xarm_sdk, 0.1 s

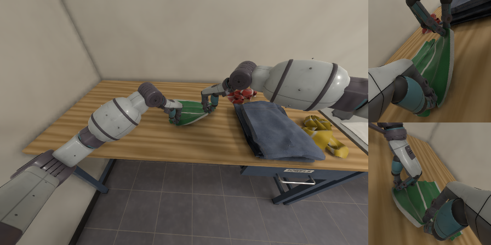R 770 -77 903, 0 0 -100, 69 73 0, 0, tips 21 46 153, 32 63 155, 5 58 153. L 752 103 821, 0 0 -100, -80 59 0, 0, tips 21 -51 154, 32 -60 154, 6 -60 155. Base. Head 5 45. Camera 235 7 1326, 70 6 -71, 9 -100 0
right.set_servo_cartesian([770.5, -76.9, 902.7, 179.8, 0.0, 136.7])
right.set_gripper_position(0)
right.move_thumb(21.2, 46.4, 153.4)
right.move_index(32.0, 63.4, 154.7)
right.move_middle(4.7, 58.4, 153.2)
left.set_servo_cartesian([751.5, 103.1, 820.6, 180.0, 0.0, -126.5])
left.set_gripper_position(0)
left.move_thumb(20.9, -51.3, 153.5)
left.move_index(32.1, -60.0, 154.2)
left.move_middle(5.6, -60.1, 154.5)
base.move(0.0, 0.0, 0.0)
head.move(5.0, 45.0)

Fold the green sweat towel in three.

right.set_servo_cartesian([771.1, -76.8, 902.2, 179.9, 0.0, 136.7])
right.set_gripper_position(4)
right.move_thumb(24.9, 77.7, 140.2)
right.move_index(28.5, 44.0, 145.3)
right.move_middle(6.5, 51.0, 149.1)
left.set_servo_cartesian([752.4, 104.1, 823.6, 179.9, -0.1, -126.5])
left.set_gripper_position(2)
left.move_thumb(25.4, -82.2, 140.3)
left.move_index(27.9, -41.3, 145.8)
left.move_middle(6.8, -50.6, 149.5)
